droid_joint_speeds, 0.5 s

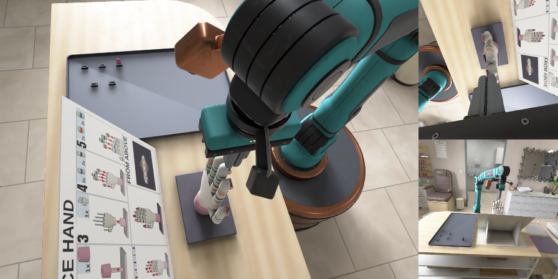R joints -24 1 76 0 103 116, 597 236 310, 0 0 -100, 100 -3 0, 1. Camera 723 382 692, -23 -42 -88, -96 26 12

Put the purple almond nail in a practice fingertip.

[0.00, -0.01, 0.06, 0.00, -0.04, 0.00, 1.00]
